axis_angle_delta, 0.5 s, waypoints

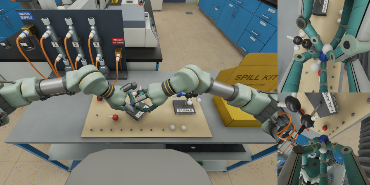R 442 10 932, 5 74 -67, -100 5 -2, 16, tips 0 -17 145, 13 9 145, -14 7 146. L 450 36 904, 18 -50 -85, -80 -58 18, 24, tips 0 20 145, 15 -11 144, -18 -11 146. Base. Head 0 48. Camera 105 0 1386, 66 0 -75, 0 -100 0

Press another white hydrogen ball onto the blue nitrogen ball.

right position: 0.1 0.3 -0.8; rotation: 0.58 0.64 0.51 4.5; gripper: 1.9; thumb: 0.0 2.5 -1.5; index: -3.1 -2.0 -2.5; middle: 3.4 -1.9 -2.8
left position: 0.0 -0.3 0.7; rotation: -0.80 -0.47 -0.39 0.8; gripper: 2.3; thumb: 0.0 -3.1 -2.0; index: -3.4 2.3 -3.1; middle: 3.9 2.4 -3.7
base: 0.0 0.0 0.0
